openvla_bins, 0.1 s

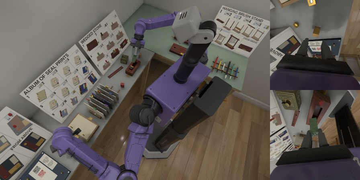R -1 -250 1070, -19 84 50, 98 13 17, 24. L -400 317 778, -42 54 73, 54 80 -27, 44. Base. Camera 949, 5 -49 -87

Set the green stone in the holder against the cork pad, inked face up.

128 131 129 127 138 149 0 128 128 128 128 128 128 119 128 128 128
